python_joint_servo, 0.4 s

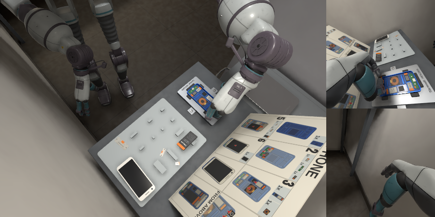R joints -12 12 -29 105 -38 -66 78, 338 -121 573, 1 1 -100, 82 -57 0, 119, tips 21 -14 152, 30 130 154, 6 130 155. L joints 36 38 -17 89 69 -76 -40, 680 309 874, -6 -5 -100, -59 80 0, 0, tips 24 -44 133, 27 -71 135, 9 -55 78. Torso joints 549. Base. Camera 832 25 1482, -33 19 -93, 38 92 5
right.servo_j([-0.202, 0.218, -0.506, 1.828, -0.656, -1.157, 1.357])
right.gripper.move(0.119)
right.move_thumb(0.021, -0.014, 0.152)
right.move_index(0.030, 0.130, 0.154)
right.move_middle(0.006, 0.130, 0.155)
left.servo_j([0.625, 0.667, -0.303, 1.546, 1.213, -1.326, -0.690])
left.gripper.move(0.000)
left.move_thumb(0.024, -0.044, 0.133)
left.move_index(0.027, -0.071, 0.135)
left.move_middle(0.009, -0.055, 0.078)
torso.move(0.549)
base.move(0.000, 0.000, 0.000)

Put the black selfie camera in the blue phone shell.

left.servo_j([0.670, 0.695, -0.317, 1.451, 1.344, -1.431, -0.933])
left.move_thumb(0.025, -0.050, 0.131)
left.move_index(0.028, -0.065, 0.133)
left.move_middle(0.009, -0.056, 0.078)
